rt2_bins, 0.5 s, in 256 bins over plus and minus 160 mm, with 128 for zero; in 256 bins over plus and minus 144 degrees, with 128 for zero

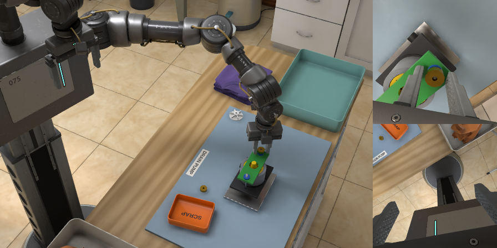R 315 38 1473, 0 0 -100, 0 -100 0, 110. L 574 529 1001, 0 0 -100, 63 78 0, 33. Base. Camera 1213 -418 2281, -51 47 -72, 69 73 -1

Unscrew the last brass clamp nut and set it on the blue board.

0 128 128 128 128 128 128 0 128 128 128 128 128 115 213 128 128 128
